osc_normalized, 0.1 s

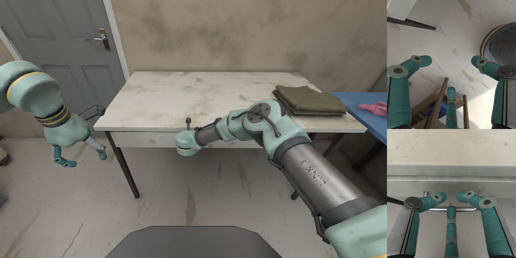R 691 24 729, 74 0 -68, -33 -87 -37, 22, tips 0 -19 146, 16 9 146, -17 10 147. L 443 318 919, 17 0 -99, -25 -97 -4, 79, tips 0 48 147, 41 -24 147, -41 -24 147. Base. Head 0 40. Camera 111 2 1295, 76 0 -65, 0 -100 0

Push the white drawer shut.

[-0.001, 0.000, -0.006, 0.013, -0.015, -0.001, 0.69, 0.000, 0.000, 0.000, 0.000, 0.000, 0.000, 0.000, 0.000, 0.000, 0.000, 0.000, 0.000, 0.000, 0.000, 0.000, -0.12, 0.000, 0.000, 0.000, 0.000, 0.000, 0.000, 0.000, 0.000, 0.000, 0.000, 0.000, 0.000, 0.000, 0.000]
